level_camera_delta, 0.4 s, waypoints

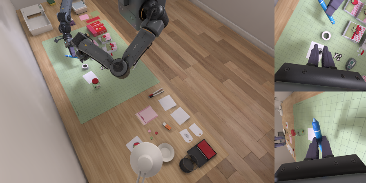R -497 959 961, 26 67 -70, -60 68 43, 14. L -386 891 852, -32 91 26, 62 0 78, 15. Base. Camera 1066, 1 84 55, 100 -1 0

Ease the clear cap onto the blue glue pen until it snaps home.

R538495448467459543486 L523472446502511502485 B500500500
